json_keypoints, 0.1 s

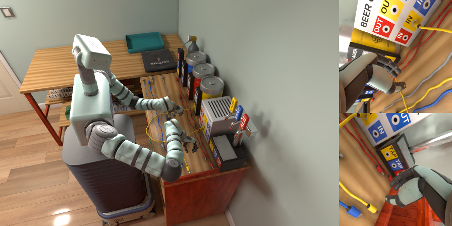R 463 -188 112, -3 -31 -95, 100 -10 0, 21, tips 13 23 104, 20 56 105, 5 56 106. L 464 101 112, -5 32 -95, -99 -15 0, 20, tips 13 -23 104, 20 -56 105, 6 -56 105. Base. Camera 203 -806 1114, 16 67 -72, 97 -23 -1
{"right": {"points": [466.8, -150.0, 226.2, 442.6, -185.7, 112.4, 482.9, -189.7, 112.3], "thumb": [12.5, 22.8, 104.3], "index": [20.1, 55.7, 105.2], "middle": [5.5, 56.1, 105.5]}, "left": {"points": [469.9, 62.6, 225.5, 444.1, 97.6, 111.9, 484.1, 103.7, 111.8], "thumb": [12.7, -23.0, 104.2], "index": [19.8, -56.0, 105.1], "middle": [5.7, -56.1, 105.3]}, "base": [0.0, 0.0, 0.000]}

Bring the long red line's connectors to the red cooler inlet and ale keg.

{"right": {"points": [467.3, -149.0, 225.9, 442.8, -185.0, 112.2, 483.5, -189.1, 112.1], "thumb": [12.7, 22.0, 105.1], "index": [19.9, 56.2, 105.5], "middle": [5.5, 56.0, 105.5]}, "left": {"points": [470.5, 63.2, 225.3, 444.7, 98.0, 111.6, 484.7, 104.0, 111.6], "thumb": [12.9, -22.4, 104.1], "index": [19.5, -55.9, 105.1], "middle": [5.7, -56.4, 104.9]}, "base": [-0.1, -39.7, 0.001]}
